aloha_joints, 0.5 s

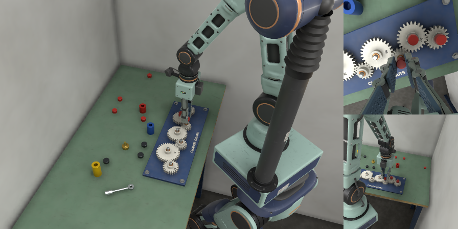R joints -16 9 6 140 -2 31 -9, 310 108 75, 0 0 -100, 53 -85 0, 19. Torso joints 362. Camera -399 715 992, 57 -43 -70, -59 -81 2
[-0.276, 0.160, 0.100, 2.439, -0.036, 0.545, -0.157, 0.14, 0.362]

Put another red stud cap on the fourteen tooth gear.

[-0.275, 0.181, 0.101, 2.439, -0.035, 0.525, -0.160, 0.00, 0.362]
